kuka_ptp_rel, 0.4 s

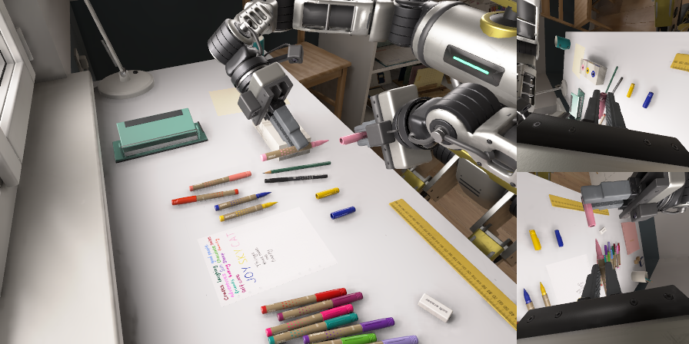R joints 92 40 -85 92 -41 64 -142, 437 -19 179, -21 80 -56, 2 58 81, 11. L joints 94 51 -84 129 114 -46 70, 319 1 172, -4 -79 -62, 3 61 -79, 12. Torso joints 241. Base. Camera 688 410 536, -30 -71 -64, -91 41 -3

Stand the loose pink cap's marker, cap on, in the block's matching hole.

R: PTP_REL {A1 0.01, A2 0.25, A3 -0.01, A4 0.82, A5 -0.17, A6 -0.42, A7 0.43}
R: GRIP(0.0)
L: PTP_REL {A1 -0.93, A2 -0.07, A3 0.54, A4 -0.90, A5 0.64, A6 0.92, A7 -1.40}
L: GRIP(0.4)
